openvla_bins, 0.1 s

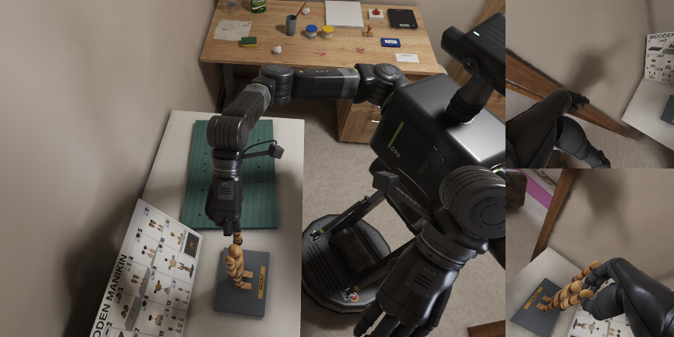R -43 127 721, 1 59 81, -9 80 -59, 9, tips 15 34 124, 24 58 125, 6 58 125, -10 41 60, -22 40 55. L 200 210 486, 1 55 83, 58 -68 44, 96, tips 15 12 123, 21 -106 124, 4 -106 125, -13 -107 122, -28 -104 102. Base. Camera 1050, -1 -55 -83

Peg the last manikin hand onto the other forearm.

128 128 129 128 128 128 25 128 126 128 128 130 128 128 130 129 128 128 128 128 128 128 128 128 128 128 128 128 255 128 128 128 128 128 128 128 128 128 128 128 128 128 128 128 128 128 128
